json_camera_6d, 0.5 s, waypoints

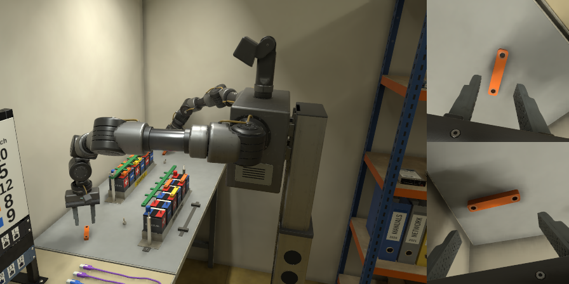R -291 10 1985, -54 78 33, -10 32 -94, 102. L -466 286 1193, -5 94 34, -95 7 -31, 44. Base. Camera 749, 5 -94 -33
{"right": {"position": [-0.291, 0.010, 1.985], "rotation": [0.838, 0.537, 0.094, -0.102, 0.323, -0.941], "gripper": 0.102}, "left": {"position": [-0.466, 0.286, 1.193], "rotation": [0.318, 0.334, -0.888, -0.947, 0.065, -0.314], "gripper": 0.044}, "base": [0.000, 0.000, 0.000]}

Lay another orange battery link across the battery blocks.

{"right": {"position": [-0.294, 0.048, 1.999], "rotation": [0.835, 0.542, 0.101, -0.103, 0.334, -0.937], "gripper": 0.102}, "left": {"position": [-0.466, 0.286, 1.193], "rotation": [0.318, 0.334, -0.887, -0.947, 0.065, -0.314], "gripper": 0.044}, "base": [0.000, 0.000, 0.000]}
